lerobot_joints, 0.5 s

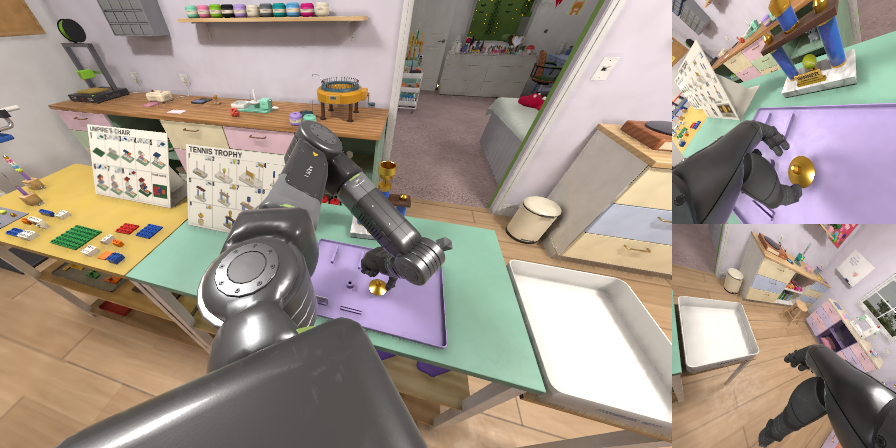R joints 97 50 -62 113 -107 100 -124, 457 -210 381, 0 0 -100, 100 0 0, 96, tips 15 -12 123, 21 106 124, 4 106 125, -13 107 122, -28 104 102. L joints 96 64 -126 129 61 -100 165, 292 372 64, 0 0 -100, 9 -100 0, 51, tips 15 -12 125, 23 -79 126, 7 -77 126, -10 -40 66, -22 -39 59. Torso joints 335. Base. Head 66 42. Camera 33 77 613, 29 67 -68, 91 -41 -1
{"right_j1.pos": 97.0, "right_j2.pos": 50.2, "right_j3.pos": -62.1, "right_j4.pos": 112.8, "right_j5.pos": -106.7, "right_j6.pos": 100.2, "right_j7.pos": -123.6, "right_grip.pos": 100, "right_thumb_x.pos": 15.0, "right_thumb_y.pos": -12.0, "right_thumb_z.pos": 123.1, "right_index_x.pos": 21.1, "right_index_y.pos": 105.6, "right_index_z.pos": 124.2, "right_middle_x.pos": 4.0, "right_middle_y.pos": 106.3, "right_middle_z.pos": 125.3, "right_ring_x.pos": -12.5, "right_ring_y.pos": 106.7, "right_ring_z.pos": 121.6, "right_little_x.pos": -28.1, "right_little_y.pos": 104.4, "right_little_z.pos": 102.2, "left_j1.pos": 95.6, "left_j2.pos": 64.1, "left_j3.pos": -126.3, "left_j4.pos": 129.2, "left_j5.pos": 60.6, "left_j6.pos": -100.2, "left_j7.pos": 165.4, "left_grip.pos": 53, "left_thumb_x.pos": 15.4, "left_thumb_y.pos": -12.0, "left_thumb_z.pos": 124.8, "left_index_x.pos": 23.4, "left_index_y.pos": -79.3, "left_index_z.pos": 125.7, "left_middle_x.pos": 6.6, "left_middle_y.pos": -76.9, "left_middle_z.pos": 125.8, "left_ring_x.pos": -10.2, "left_ring_y.pos": -39.9, "left_ring_z.pos": 66.0, "left_little_x.pos": -21.8, "left_little_y.pos": -38.9, "left_little_z.pos": 59.1, "t1.pos": 334.8, "forward.pos": 0.0, "left.pos": 0.0, "turn_left.pos": 0.0, "pan.pos": 65.7, "tilt.pos": 42.3}

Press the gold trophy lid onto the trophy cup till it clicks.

{"right_j1.pos": 96.9, "right_j2.pos": 50.2, "right_j3.pos": -62.1, "right_j4.pos": 112.8, "right_j5.pos": -106.7, "right_j6.pos": 100.2, "right_j7.pos": -123.6, "right_grip.pos": 100, "right_thumb_x.pos": 14.9, "right_thumb_y.pos": -12.0, "right_thumb_z.pos": 123.1, "right_index_x.pos": 21.1, "right_index_y.pos": 105.6, "right_index_z.pos": 124.3, "right_middle_x.pos": 3.9, "right_middle_y.pos": 106.3, "right_middle_z.pos": 125.3, "right_ring_x.pos": -12.6, "right_ring_y.pos": 106.7, "right_ring_z.pos": 121.6, "right_little_x.pos": -28.2, "right_little_y.pos": 104.3, "right_little_z.pos": 102.2, "left_j1.pos": 91.6, "left_j2.pos": 63.7, "left_j3.pos": -124.4, "left_j4.pos": 127.5, "left_j5.pos": 58.9, "left_j6.pos": -99.6, "left_j7.pos": 165.9, "left_grip.pos": 35, "left_thumb_x.pos": 15.5, "left_thumb_y.pos": -19.9, "left_thumb_z.pos": 124.8, "left_index_x.pos": 23.4, "left_index_y.pos": -68.3, "left_index_z.pos": 125.7, "left_middle_x.pos": 6.5, "left_middle_y.pos": -65.6, "left_middle_z.pos": 125.8, "left_ring_x.pos": -10.3, "left_ring_y.pos": -40.4, "left_ring_z.pos": 65.4, "left_little_x.pos": -21.6, "left_little_y.pos": -39.0, "left_little_z.pos": 59.1, "t1.pos": 335.1, "forward.pos": 0.0, "left.pos": 0.0, "turn_left.pos": 0.0, "pan.pos": 65.7, "tilt.pos": 42.3}
